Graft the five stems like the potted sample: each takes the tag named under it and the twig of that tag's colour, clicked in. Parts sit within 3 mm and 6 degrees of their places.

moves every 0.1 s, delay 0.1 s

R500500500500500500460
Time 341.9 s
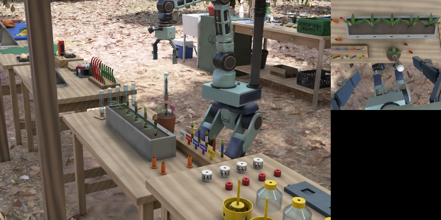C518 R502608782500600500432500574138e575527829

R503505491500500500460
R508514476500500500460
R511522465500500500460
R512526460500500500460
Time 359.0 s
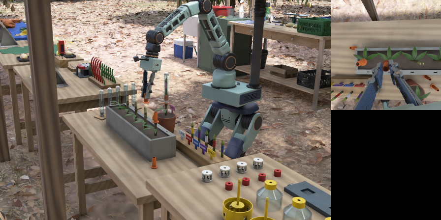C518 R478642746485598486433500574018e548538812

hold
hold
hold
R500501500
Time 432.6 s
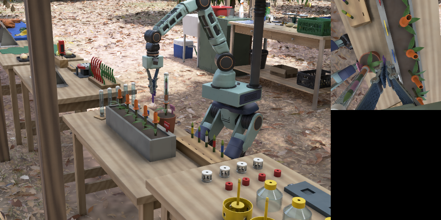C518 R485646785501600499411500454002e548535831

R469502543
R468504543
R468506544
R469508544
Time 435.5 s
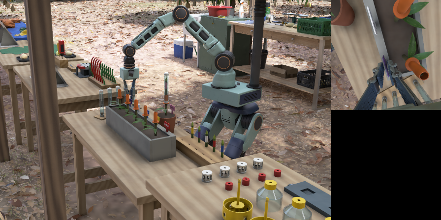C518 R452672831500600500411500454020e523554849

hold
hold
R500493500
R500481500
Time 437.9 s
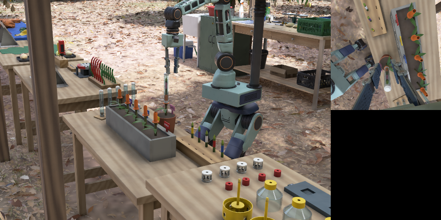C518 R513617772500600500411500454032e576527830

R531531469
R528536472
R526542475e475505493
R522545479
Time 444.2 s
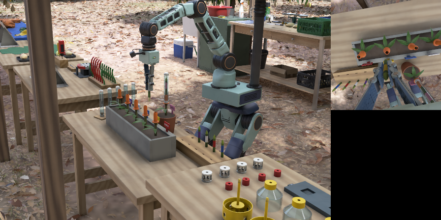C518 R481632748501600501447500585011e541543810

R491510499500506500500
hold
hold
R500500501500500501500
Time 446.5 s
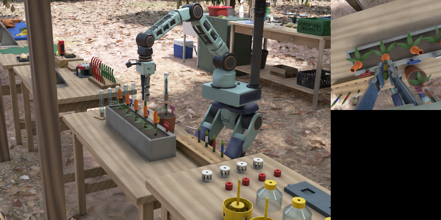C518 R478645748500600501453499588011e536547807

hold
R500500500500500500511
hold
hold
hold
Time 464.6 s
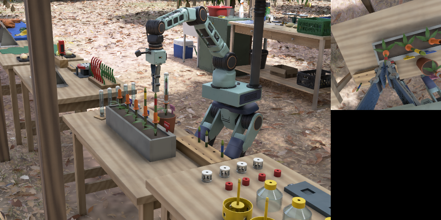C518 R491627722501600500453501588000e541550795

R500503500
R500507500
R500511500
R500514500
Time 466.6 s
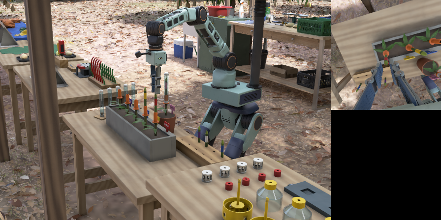C518 R491630722501600500453501588022e540550795

R500514500
hold
hold
R499500500500500500487
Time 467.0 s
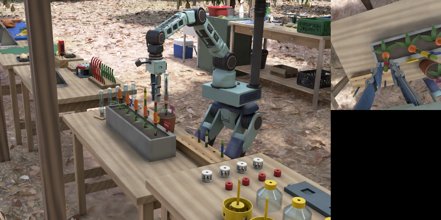C518 R491638723501600500453500588022e539551794

hold
R500500500
hold
hold
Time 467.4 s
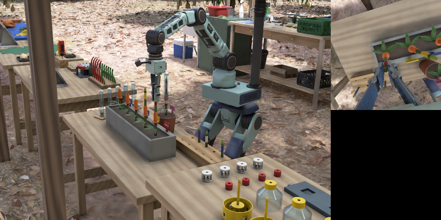C518 R491638722501600500453500588011e539552794

R500499500
R500497500
hold
hold
R500497500500500501521
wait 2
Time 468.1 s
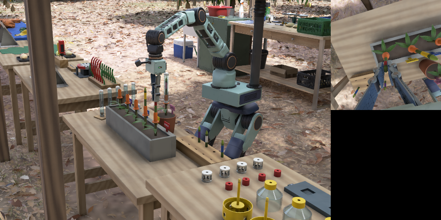C518 R491638722500600500453500588013e540551794

hold
hold
hold
R500498500500498500500
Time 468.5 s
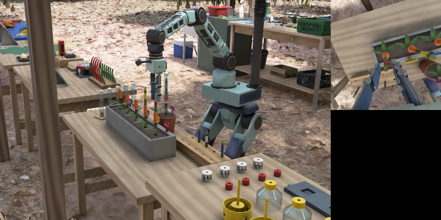C518 R491637722500600500453500588032e540551794

R500490500500491500500
R500481500500484500500
R500474500500481499500
R504471499500481499500
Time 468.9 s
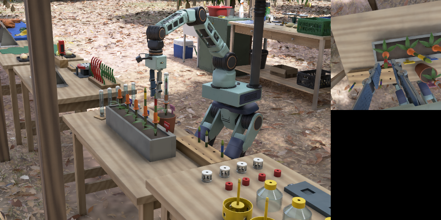C518 R491632722500600500439500580032e540551795

R514469494500481500500
R527472488500482500500
R538488484500482500500
R543505482501482500500e511495498
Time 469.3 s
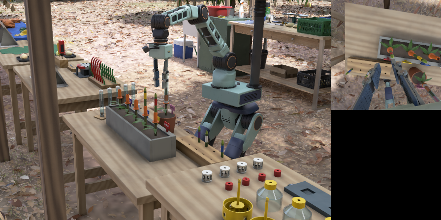C518 R499620719501600500420501560032e542549795

R544515481501482500500
R543519482500482500500
R542521482499482500500
R541523483500483500500
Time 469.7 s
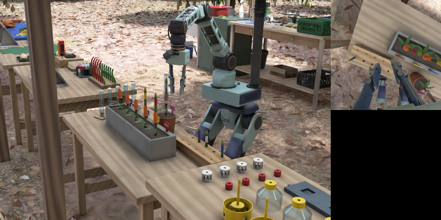C518 R518626711500600500406500535032e547547793

R541526483500482499500
R540527483500482499500
R539527484500482499500
R538527484499482500500
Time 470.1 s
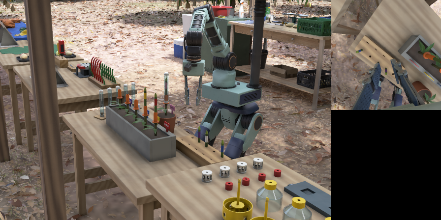C518 R536637704500600501400500509032e550548789

R538529484499482500500
R538530484500482500500
R536532485500483500500
R535533485499483500500
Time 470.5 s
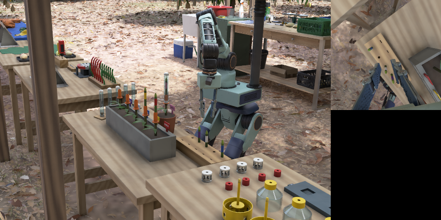C518 R552650697500600501402500482032e553553781

R534533486499482499500
R530532487500484499500
R521529491500488500500
R513523494499492500500
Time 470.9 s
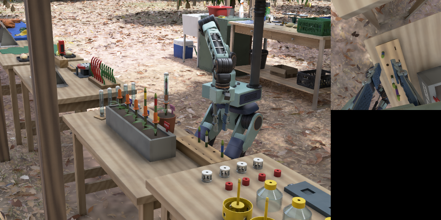C518 R566665691500600501409501458032e556560772

R506512498
hold
R500499500500500500500
hold
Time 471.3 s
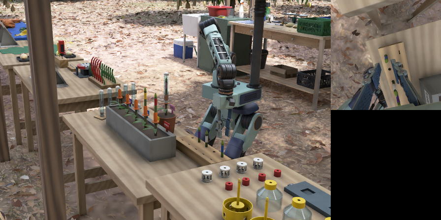C518 R569669690500600500411500454032e556563769

hold
R500516500e495508496
R500532500
R500540500
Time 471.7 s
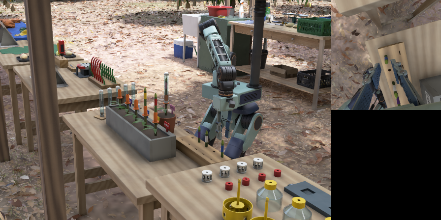C518 R569674690500600501411501454032e556564769

R500536500
R500532501
R499524500
R500513500
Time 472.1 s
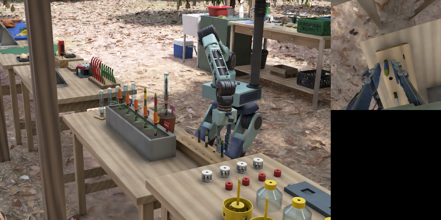C518 R569689690500600501411501454032e555572764

hold
hold
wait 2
R500500500500500500477
hold
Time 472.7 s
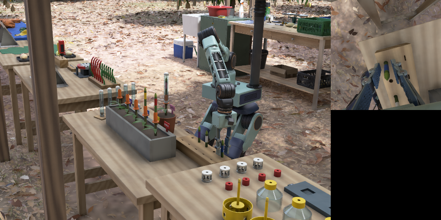C518 R569691690500600500411501454032e555573763

hold
hold
hold
hold
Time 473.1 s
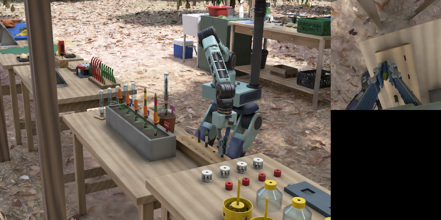C518 R569691690500600500411501454011e555573763

R500498500
R500489500
R500479500500501500500
R500470501500508500500
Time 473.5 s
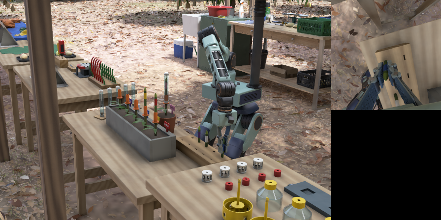C518 R569688690500600500411501454011e555572764

R500468500500514500500
R500479500500511500500
R500493500
hold
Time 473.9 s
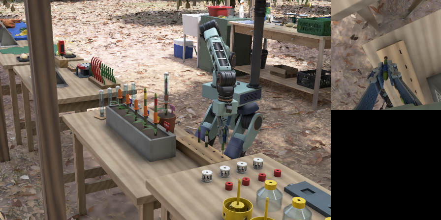C518 R569677690500600500406500467011e556566767

hold
R486496511500505500500
R471491522500511500500
R461485530500514500500
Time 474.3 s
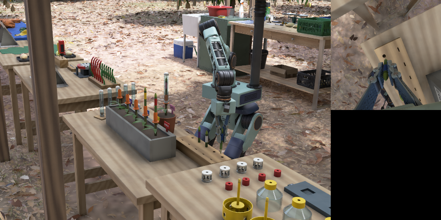C518 R565676693500600500404500472011e556564768

R461483531500515500500
R462481531501515500500e486480530
R461480531501515500500e488482530
R461480531501515500500
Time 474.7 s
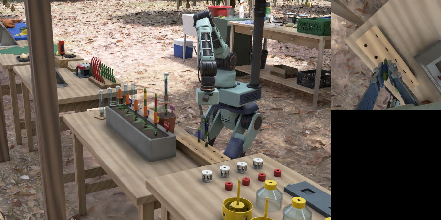C518 R548669707500600500400500494011e550555781

R461479531500516500500
R461479531500516500500
R461480531501515500500
R461480531501515500500
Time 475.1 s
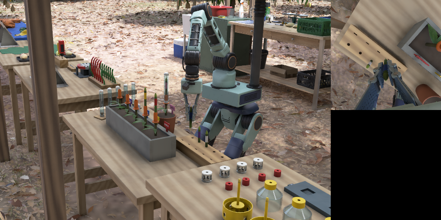C518 R531660720500600500402500517011e548547794

R461479530501515500500
R461478531501516500500
R462480530501515500500
R461480531500515500500
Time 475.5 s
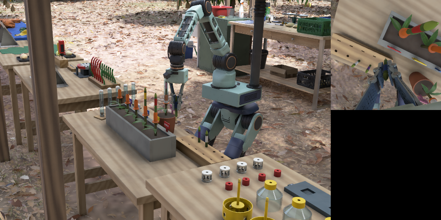C518 R514650734501600500408500540011e548542804

R461480531500515500500
R461480531501516500500
R462481531501516500500
R462482531500515500500
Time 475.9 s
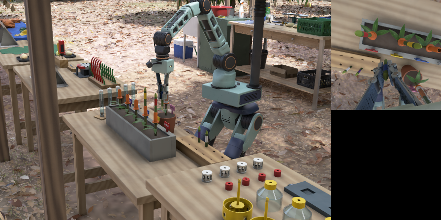C518 R497642747501600500420501560011e547539811

R460482531500515500500
R459483532501515500500
R461485531501515500500
R460489532500515501500e485505510
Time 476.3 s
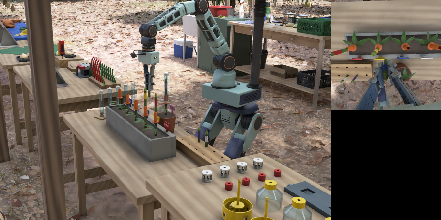C518 R480634761501600500436501577011e544540815

R462494531500514501500
R470504524500511500500
R482512514501508500500
R491510506
